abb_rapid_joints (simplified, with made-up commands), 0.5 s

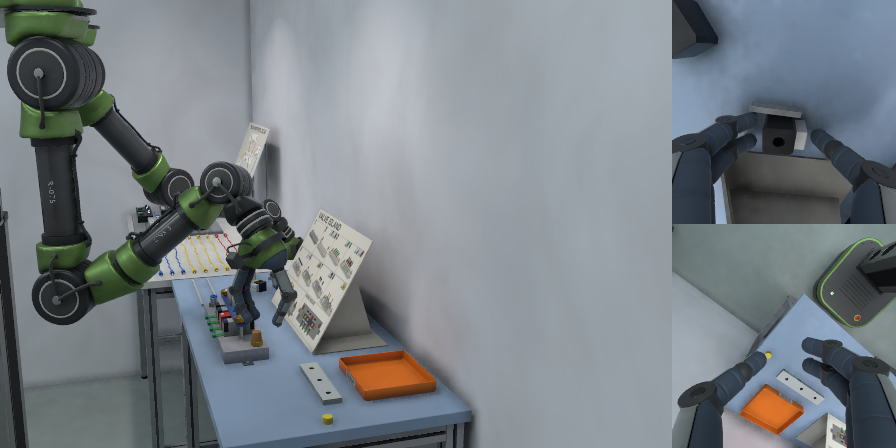R joints 18 -7 137 -17 -93 -160, 398 -359 1041, 0 0 -100, -70 71 0, 35, tips 0 -26 146, 12 26 146, -12 26 147. L joints 30 35 41 33 -46 139, 649 477 823, 1 -14 -99, 100 6 1, 54, tips 0 36 145, 12 -35 147, -12 -35 146. Torso joints 708. Base. Camera 168 -1532 1453, 29 94 -21, 96 -29 0
T_ROB_R: MoveAbsJ [18.5,-6.7,136.9,-16.8,-93.2,-159.7], v10, fine, tool0;
T_ROB_R: g_MoveTo 35.1;
T_ROB_R: Set_thumb [0.0,-26.4,145.6];
T_ROB_R: Set_index [11.5,26.0,146.5];
T_ROB_R: Set_middle [-11.5,25.5,146.8];
T_ROB_L: MoveAbsJ [29.8,34.8,41.4,32.6,-45.7,139.5], v10, fine, tool0;
T_ROB_L: g_MoveTo 53.5;
T_ROB_L: Set_thumb [0.0,35.8,145.4];
T_ROB_L: Set_index [11.5,-34.8,146.8];
T_ROB_L: Set_middle [-11.5,-34.9,146.3];
Set_torso [707.9];
Set_base [0.0,0.0,0.0];

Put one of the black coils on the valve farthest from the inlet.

T_ROB_R: g_MoveTo 35.4;
T_ROB_R: Set_thumb [0.0,-26.3,145.7];
T_ROB_R: Set_index [11.5,25.8,147.2];
T_ROB_R: Set_middle [-11.5,25.6,146.8];
T_ROB_L: MoveAbsJ [29.8,34.6,41.9,32.5,-46.0,139.7], v10, fine, tool0;
T_ROB_L: g_MoveTo 44.5;
T_ROB_L: Set_thumb [0.0,30.8,145.4];
T_ROB_L: Set_index [11.5,-29.8,146.8];
T_ROB_L: Set_middle [-11.5,-29.9,146.3];
Set_base [0.0,0.2,0.0];
